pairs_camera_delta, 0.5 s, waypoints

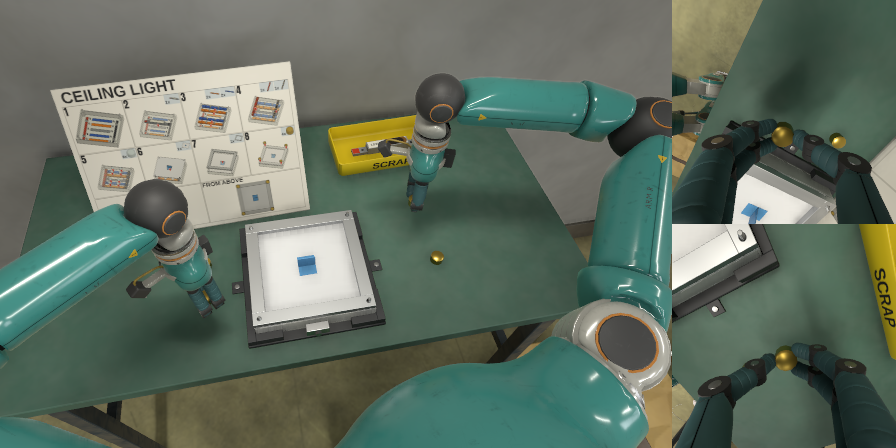R 154 -49 837, 0 58 81, 19 -80 57, 15, tips 0 -16 145, 12 16 147, -12 15 146. L -220 118 719, -1 58 81, -65 -62 43, 15, tips 0 17 145, 12 -16 147, -12 -14 146. Base. Camera 738, 1 -59 -81

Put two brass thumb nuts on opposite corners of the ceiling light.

R: position x=-75 y=-14 z=-31 rotation rx=+0.1 ry=-34.2 rz=-47.4 grip=-15 thumb thumb_x=+0 thumb_y=+16 thumb_z=-7 index index_x=+0 index_y=-13 index_z=-5 middle middle_x=+0 middle_y=-11 middle_z=-4 | L: position x=+56 y=-9 z=-41 rotation rx=+0.4 ry=-25.3 rz=-35.8 grip=-14 thumb thumb_x=+0 thumb_y=-16 thumb_z=-7 index index_x=+0 index_y=+12 index_z=-5 middle middle_x=+0 middle_y=+11 middle_z=-5 | base forward=-1 left=+1 turn_left=+0.0
